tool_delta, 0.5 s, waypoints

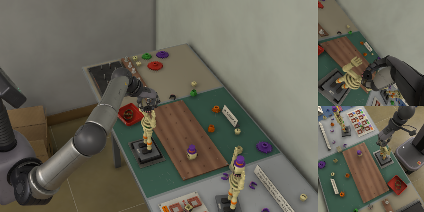R -34 1014 1155, 0 100 0, 92 0 39, 23, tips 13 20 104, 20 55 105, 5 57 105, -8 36 47. Base. Camera 1245, 1 66 75, 100 -1 0

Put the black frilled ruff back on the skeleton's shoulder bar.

R501498526500501500485t502513497i499492498m500495498r500499500 B500501500
